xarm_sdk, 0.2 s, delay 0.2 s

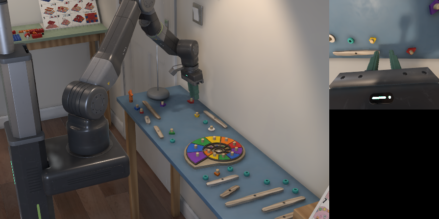R 610 266 86, 14 0 -99, -11 99 -1, 26. Base. Camera -278 -1510 981, 35 83 -44, 92 -39 -2
arm.set_servo_cartesian([609.8, 265.6, 86.0, -179.1, 7.7, -173.7])
arm.set_gripper_position(199)
base.move(0.0, 0.0, 0.0)

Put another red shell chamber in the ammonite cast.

arm.set_servo_cartesian([638.0, 356.4, 63.9, -179.8, 19.3, -182.3])
